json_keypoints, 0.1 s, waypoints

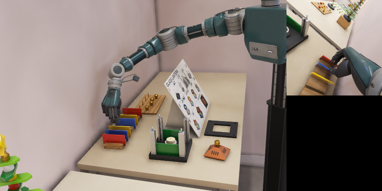R 634 -346 121, 1 1 -100, 71 70 1, 15, tips 15 32 125, 23 61 125, 6 61 125, -10 40 66, -21 39 59. Base. Camera 1127 817 714, -45 -82 -36, -85 51 -9
{"arm": {"points": [632.5, -347.3, 240.5, 621.2, -358.6, 120.3, 645.8, -334.2, 120.7], "thumb": [15.1, 31.7, 124.7], "index": [23.4, 61.5, 125.3], "middle": [6.1, 61.3, 125.4], "ring": [-9.7, 40.0, 66.1], "little": [-21.2, 39.1, 59.3]}, "base": [0.0, 0.0, 0.000]}

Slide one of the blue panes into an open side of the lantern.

{"arm": {"points": [632.7, -347.3, 210.5, 621.3, -358.3, 90.4, 645.6, -334.4, 90.7], "thumb": [15.3, 31.6, 124.8], "index": [23.7, 61.9, 125.9], "middle": [6.6, 61.2, 125.8], "ring": [-9.8, 40.2, 65.5], "little": [-20.6, 39.1, 59.1]}, "base": [-0.2, 0.5, 0.000]}
